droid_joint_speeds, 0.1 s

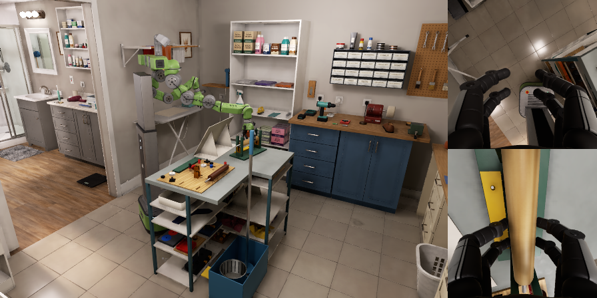R joints 31 39 30 16 23 -95 67, 587 -531 111, 4 -13 -99, 35 -93 14, 36, tips 19 -25 146, 18 27 146, -18 26 146, -18 -25 146. L joints 1 -34 88 70 127 139 -144, 485 201 266, 26 0 -97, 0 -100 0, 38, tips 18 27 147, 18 -27 147, -18 -28 147, -18 27 147. Torso joints 815. Base. Camera -668 -2449 896, 44 83 -35, 88 -47 1

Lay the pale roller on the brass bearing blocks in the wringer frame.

[-0.01, 0.01, -0.10, 0.00, -0.05, 0.11, -0.02, 0.83, 0.000, 0.000, 0.000, 0.000, 0.000, 0.000, 0.000, 0.000, 0.000, 0.000, 0.000, 0.000, 0.00, 0.00, 0.00, 0.00, 0.00, 0.00, 0.00, 0.70, 0.000, 0.000, 0.000, 0.000, 0.000, 0.000, 0.000, 0.000, 0.000, 0.000, 0.000, 0.000, 0.000, 0.000, 0.000, 0.00]
